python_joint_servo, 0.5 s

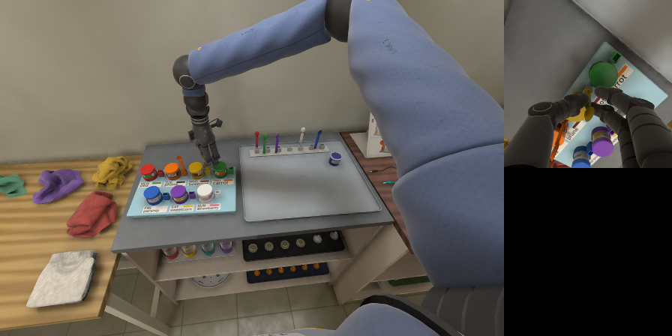R joints 104 17 -118 93 -65 13 -36, 800 -17 104, -1 1 -100, -93 -36 0, 2, tips 0 -10 175, 15 20 178, -15 10 175. Torso joints 764. Base. Head -15 46. Camera 136 -25 720, 67 -18 -72, -26 -97 0
arm.servo_j([1.816, 0.302, -2.052, 1.620, -1.142, 0.221, -0.630])
arm.gripper.move(0.002)
arm.move_thumb(0.000, -0.010, 0.175)
arm.move_index(0.015, 0.020, 0.178)
arm.move_middle(-0.015, 0.010, 0.175)
torso.move(0.764)
base.move(0.000, 0.000, 0.000)
head.move(-0.265, 0.803)

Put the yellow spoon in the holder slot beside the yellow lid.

arm.servo_j([1.810, 0.304, -2.050, 1.618, -1.143, 0.217, -0.607])
arm.gripper.move(0.003)
arm.move_thumb(0.000, -0.011, 0.175)
arm.move_index(0.015, 0.021, 0.178)
arm.move_middle(-0.015, 0.011, 0.175)
